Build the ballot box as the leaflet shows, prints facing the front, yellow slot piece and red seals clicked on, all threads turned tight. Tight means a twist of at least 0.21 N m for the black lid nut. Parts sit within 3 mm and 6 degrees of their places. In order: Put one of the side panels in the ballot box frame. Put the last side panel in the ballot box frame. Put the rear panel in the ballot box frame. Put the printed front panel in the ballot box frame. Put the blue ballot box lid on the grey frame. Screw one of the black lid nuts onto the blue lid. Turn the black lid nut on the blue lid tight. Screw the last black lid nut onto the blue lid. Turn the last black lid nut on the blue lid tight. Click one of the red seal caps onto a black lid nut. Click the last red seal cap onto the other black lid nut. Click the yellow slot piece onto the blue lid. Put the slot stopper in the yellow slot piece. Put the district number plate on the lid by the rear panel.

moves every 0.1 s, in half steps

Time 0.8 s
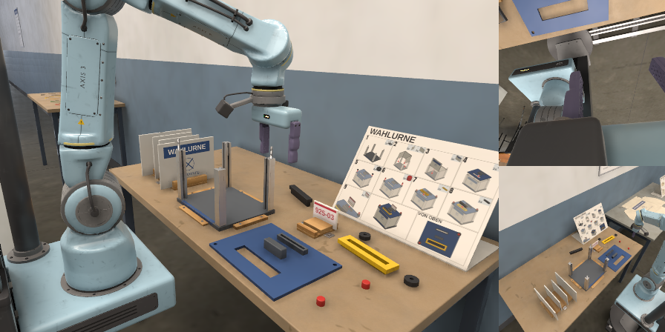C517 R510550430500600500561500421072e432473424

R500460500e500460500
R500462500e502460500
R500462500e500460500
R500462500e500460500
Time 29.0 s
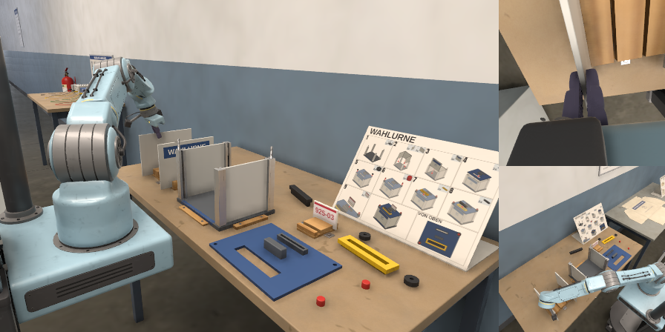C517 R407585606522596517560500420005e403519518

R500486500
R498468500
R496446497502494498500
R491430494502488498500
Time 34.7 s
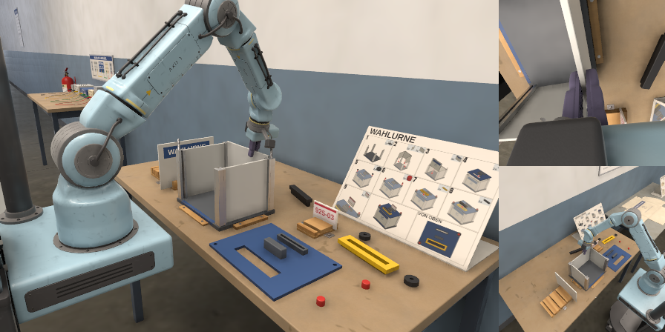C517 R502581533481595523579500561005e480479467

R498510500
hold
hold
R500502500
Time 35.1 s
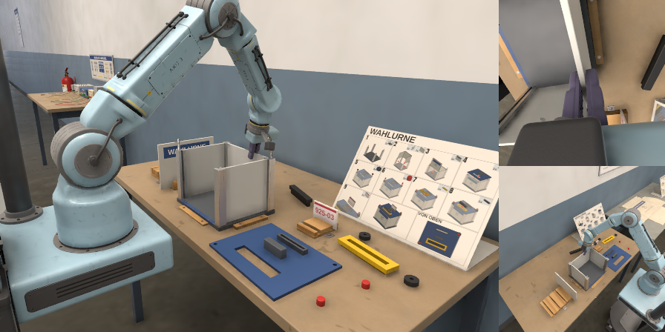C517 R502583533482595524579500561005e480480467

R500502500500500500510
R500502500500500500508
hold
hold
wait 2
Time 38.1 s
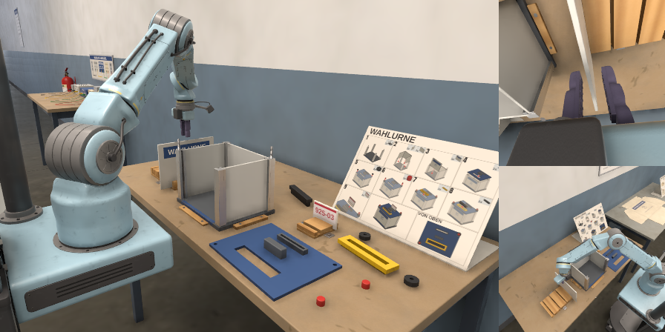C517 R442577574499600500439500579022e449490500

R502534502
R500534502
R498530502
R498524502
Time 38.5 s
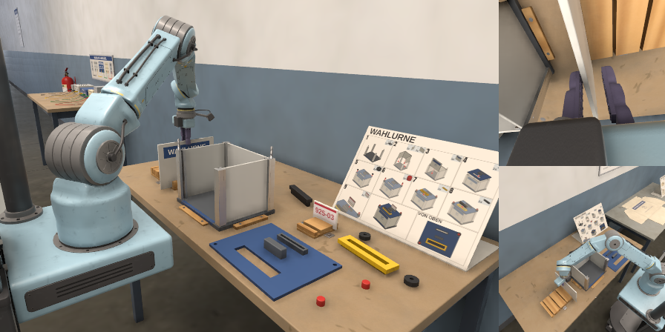C517 R442584574499600500439500579022e450493502

R500514502
hold
hold
R500500500500500500478
hold
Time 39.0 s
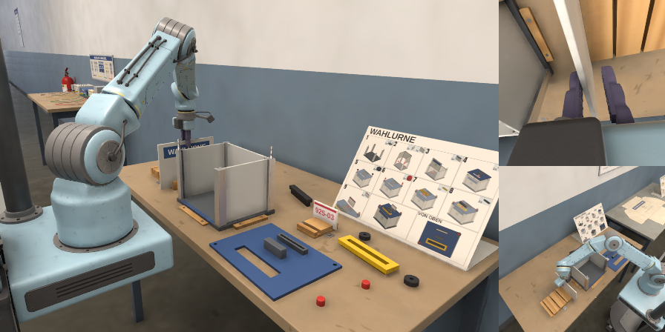C517 R442585574499600500439499579021e450494503

hold
hold
hold
hold
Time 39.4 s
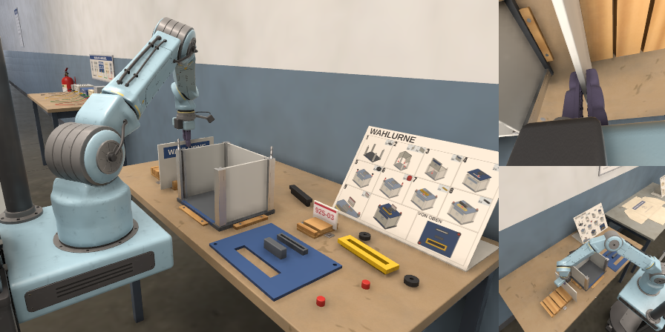C517 R442585574499600500439499579005e450494503

hold
hold
R500484500
R500466500500502500500
R498446498502508500500
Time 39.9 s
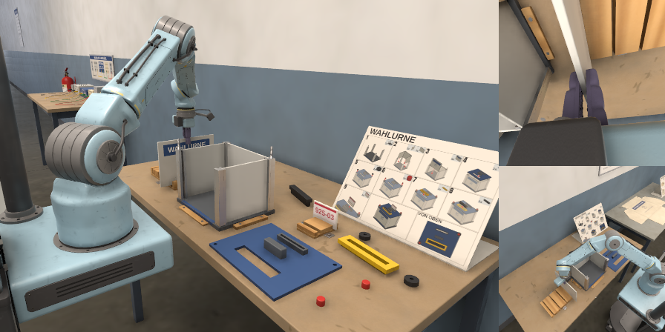C517 R442581574499600500440499580005e450493502

R493434495500514500500
R487416490500528500500
R482404487500540500500
R480400483500544500500
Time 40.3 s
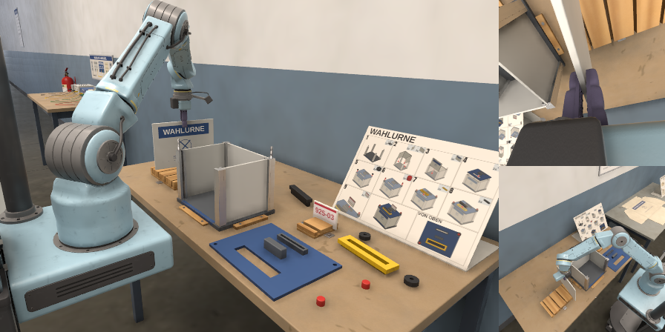C517 R439564572499600500457499590005e446483496

R483402481500544500500
R491404470500548500500
R499410455500550500500
R510422439500550500500
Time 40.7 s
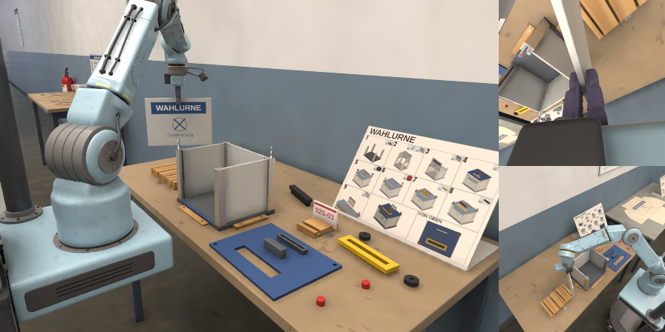C517 R437543566499600501492499600005e441472486

R522434427498552500500
R531450418498550500500
R538464413500546500500
R541470409500544500500
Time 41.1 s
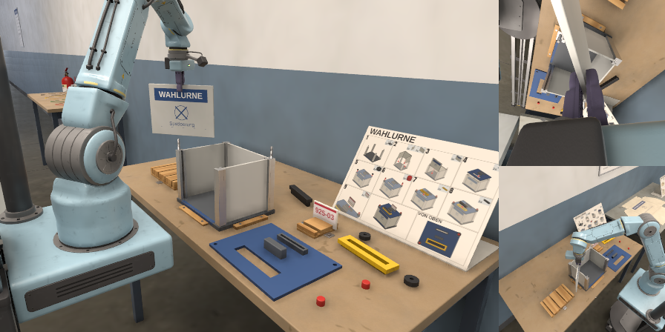C517 R443531548499600501530500596005e438460468

R543472408498544500500
R543474410498542500500
R543474412500542500500
R543474410500542500500
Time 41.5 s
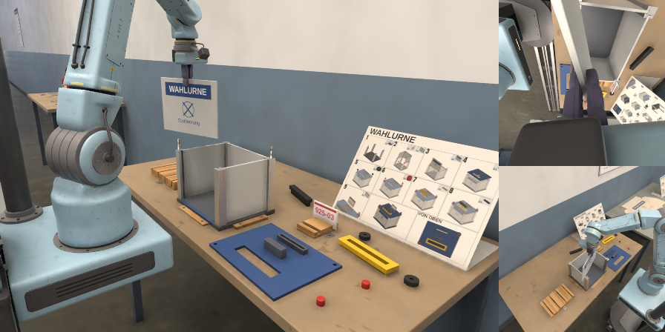C517 R453525528499600501559500580005e435452451

R540478413498540500500
R531500430498534500500
R524526451500524500500
R515556472500514500500
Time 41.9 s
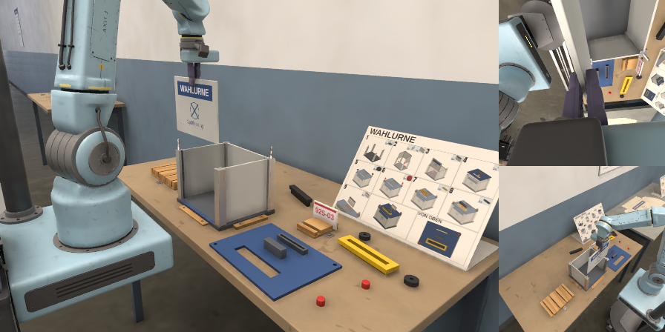C517 R460525513499600501578500563005e431449440

R506574489
R500564498
R500540500
R500518500
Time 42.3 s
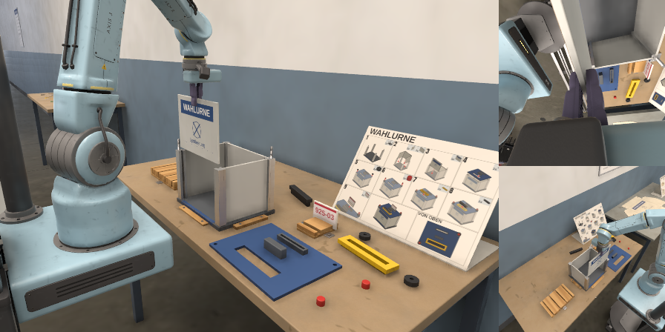C517 R461538511499600500579500561005e433450444

hold
R500500500
hold
hold
R498502500
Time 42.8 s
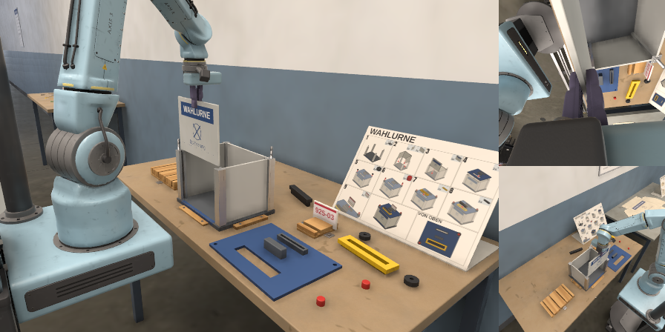C517 R461540511499600501579500561005e434450444

R498506500
R498510500498502500500
R500512500
R500508500500500500500
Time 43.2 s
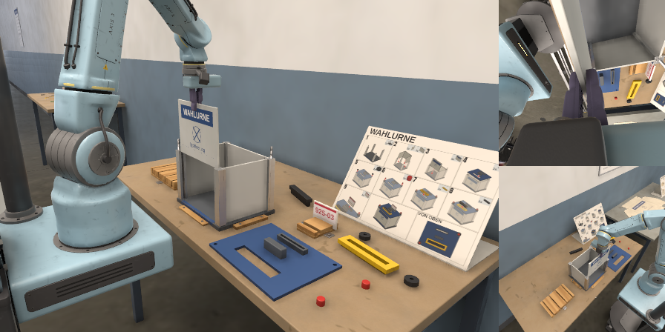C517 R461542511500600500580501560005e434451445

hold
R500500500
hold
R500502500
R500514500
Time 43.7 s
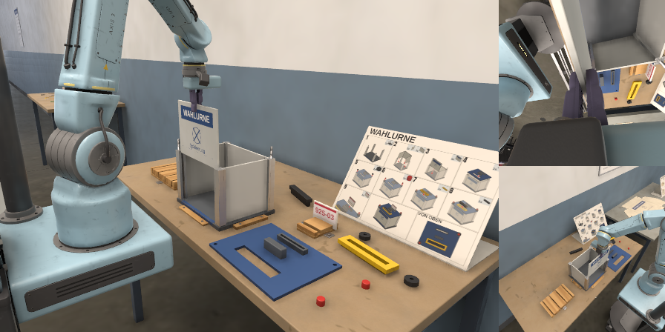C517 R461543511499600500580500560005e434451445

R500530500
R500554500
R500574500
R500586500e521518548
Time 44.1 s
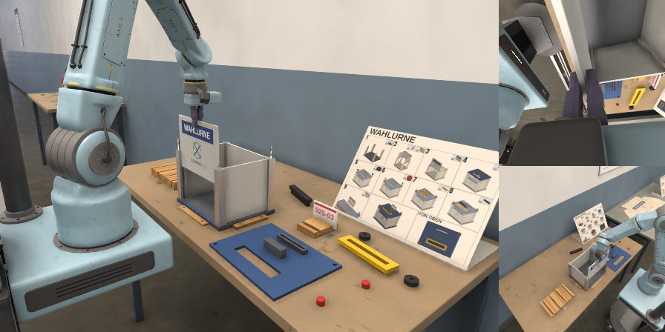C517 R461556512499600500580501560005e438453451

R500588500
R500588500
R500586500
R500574500
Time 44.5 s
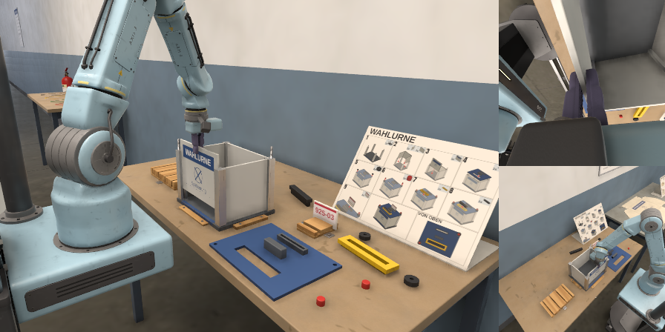C517 R461576512499600500580501560005e444459463

R500558500
R500540500
R500524500
hold
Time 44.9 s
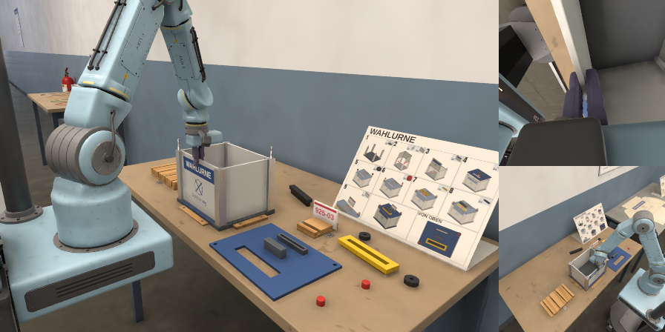C517 R461583512499600500580501560005e447463470

R500502500
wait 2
R500502500500500500510
R500502500500500500508
hold
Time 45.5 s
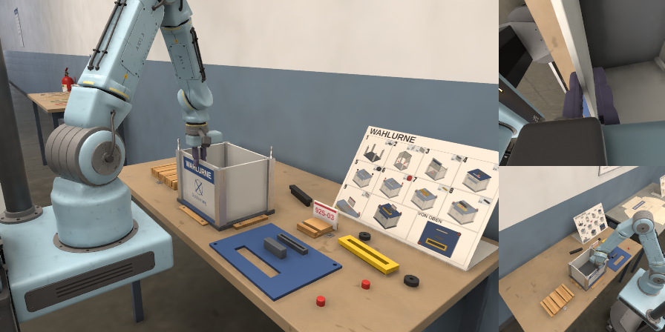C517 R461584512499600500580501560014e447463470

hold
hold
hold
R496484497
R497468495
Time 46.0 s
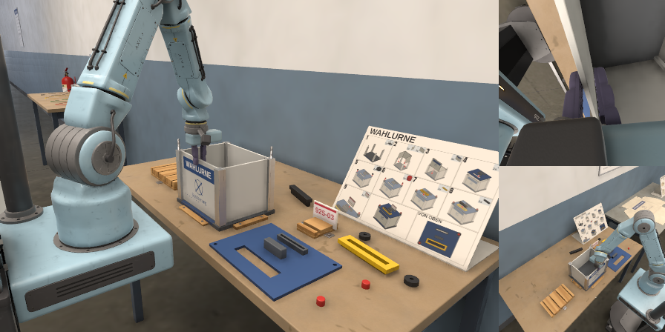C517 R461583511499600500580501560014e447462469

R499452494
R508446491500500500522
R522464475
R540488456
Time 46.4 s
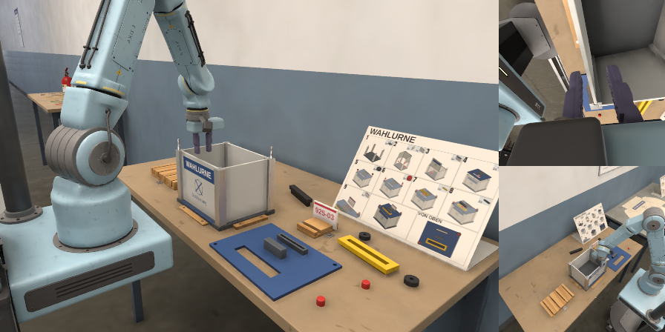C517 R464573507500600500580500560034e444458461

R557504438
R565508425
R568508420
R570508420500502500500
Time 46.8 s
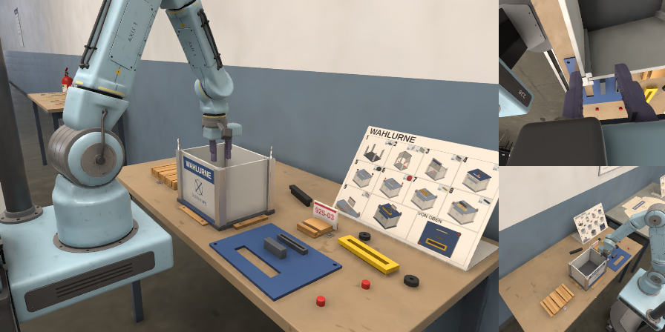C517 R477574493499600500580500560036e450456453

R570508420
R572508420
R569508422
R570508420
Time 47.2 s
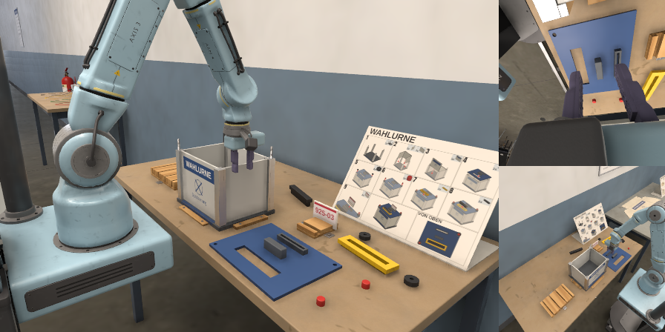C517 R494576474499600501580500560036e458457445

R569510422e535510473
R569518422
R564536429498502500500
R557554436
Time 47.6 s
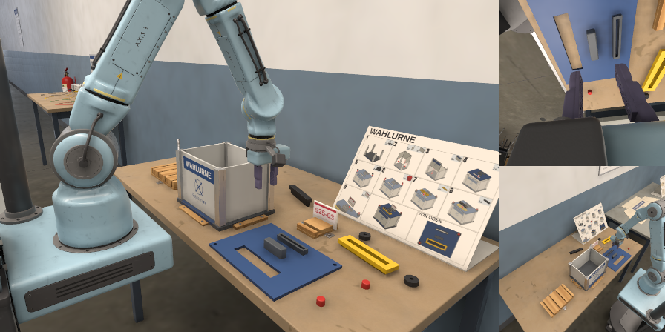C517 R509582457499600500581501559036e468461439

R544574452
R530590466
R517598482
R507594495
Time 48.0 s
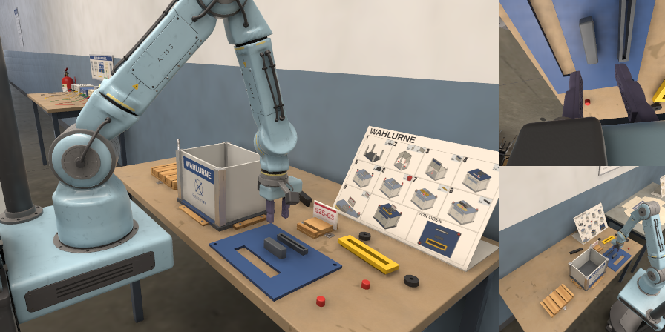C517 R515602451499600500581501559036e486473439

R500572500
R500546502
R498522500
hold
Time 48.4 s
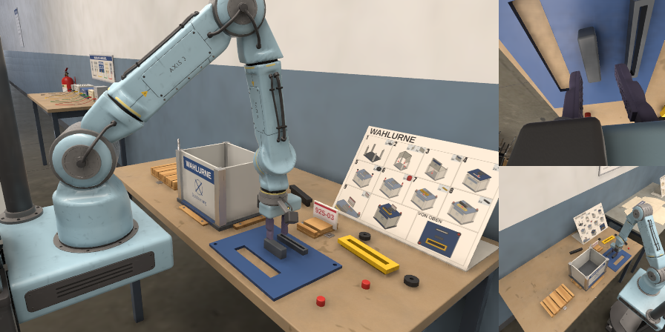C517 R515611451499600500581501559036e494481442

hold
hold
R502512502
R502524500
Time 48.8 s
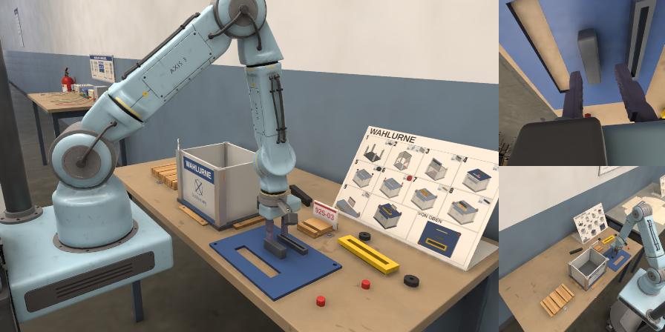C517 R515612451500600500581500559036e494482443

R502532500502500500500
R502534500
R502530502
R502526502
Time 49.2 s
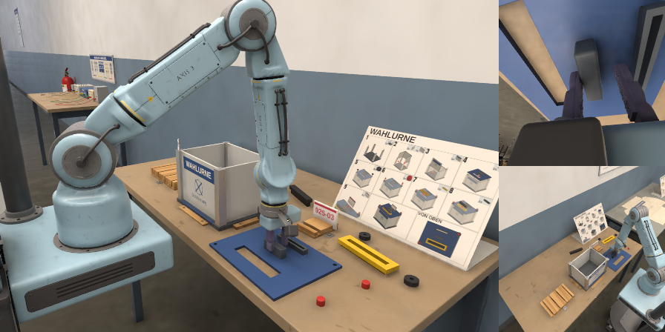C517 R515619451499600501581500559036e499488444

R500514500
hold
hold
R500500500500500500464
hold
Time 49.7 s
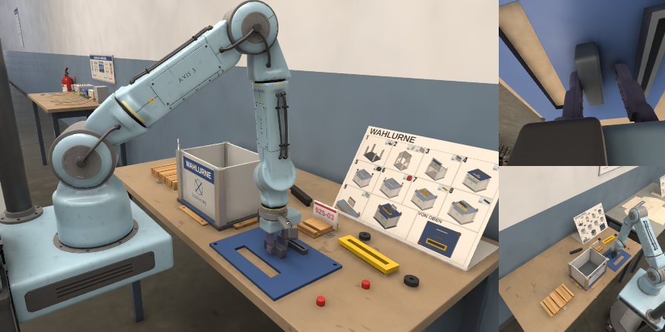C517 R515621451499600501581500559036e500489444

hold
hold
hold
hold
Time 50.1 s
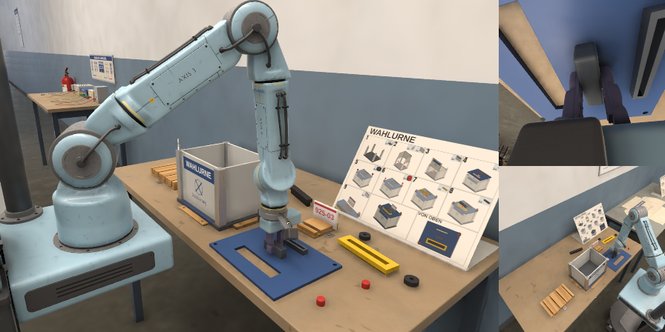C517 R516621451499600501581500559019e500489444

hold
hold
R500482500
R500462500
R500430500
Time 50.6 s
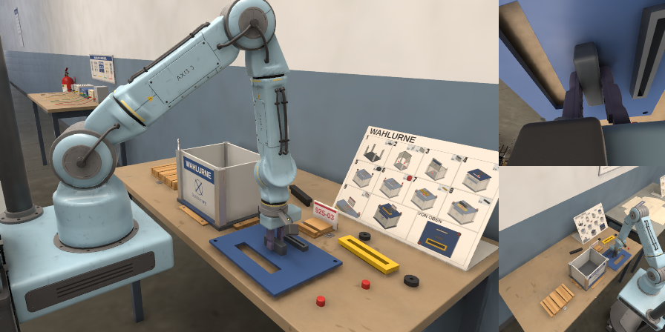C517 R515617451499600501581500559019e498486443

R500404500
R498390500e425420478
R498388502e420426481
R496392510e418434481
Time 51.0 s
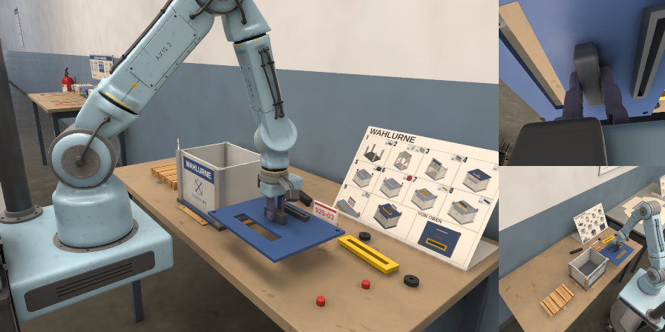C517 R515597451499600501581500559019e482469438

R491394517e417442485
R482400536e418450495
R475412557
R468432576
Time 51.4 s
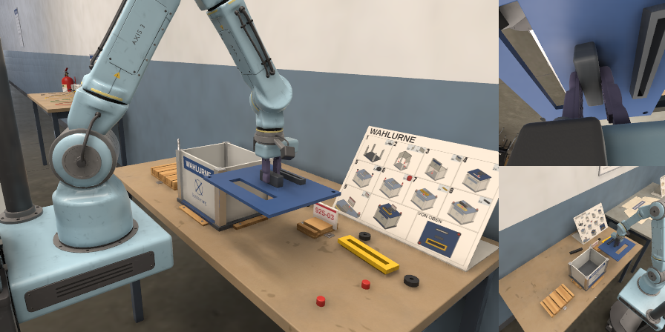C517 R511573459499600501581500559019e465458437

R460450587500498500500
R457466594
R456474598
R454480596
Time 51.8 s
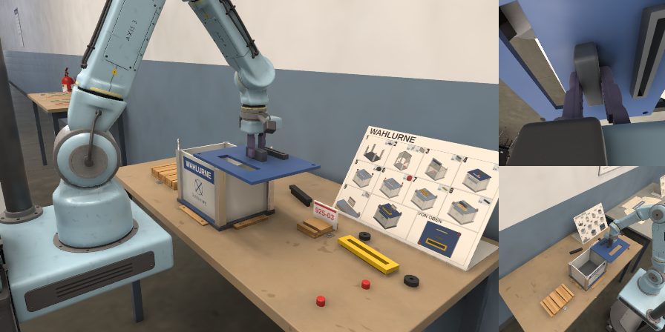C517 R503566476499600500581500559019e457456443

R454480598500498500500
R454480598
R454480598
R454480596
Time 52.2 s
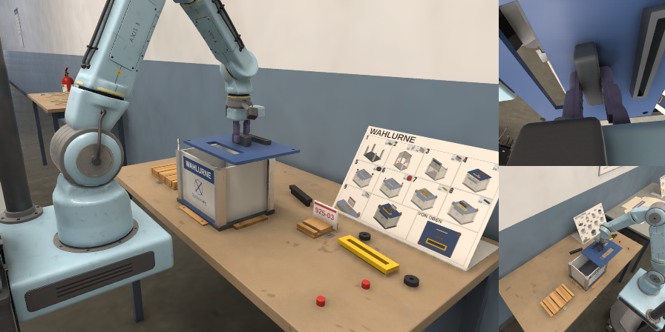C517 R491561500499600500580501560019e453457451

R456480596502498498500
R457480592
R460484587
R469500564500498500500
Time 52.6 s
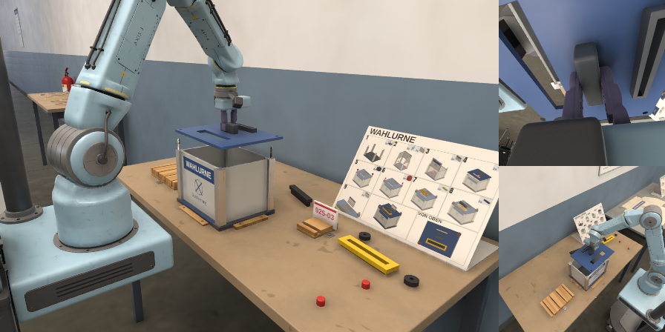C517 R481557521500600500580500560019e451459460

R482516538
R494528515
R499530504
R500520500
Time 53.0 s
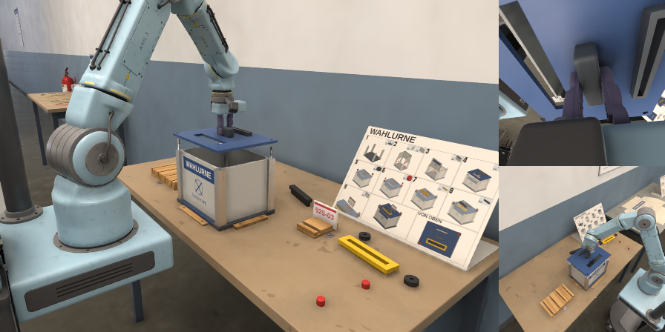C517 R479563526499600500579500561019e453463466

hold
hold
hold
R500498498
hold
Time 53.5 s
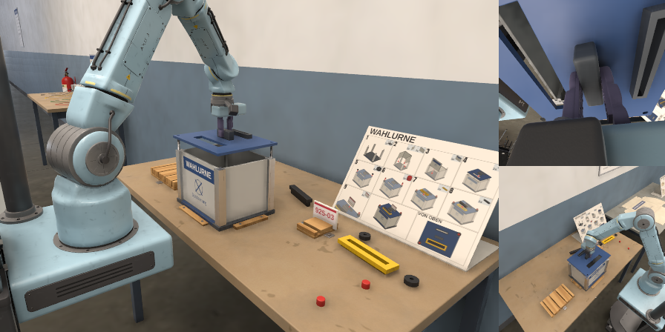C517 R479564526499600500579500561019e453463466

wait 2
R500500500
R500502500
R500508500
R500512500502500500500
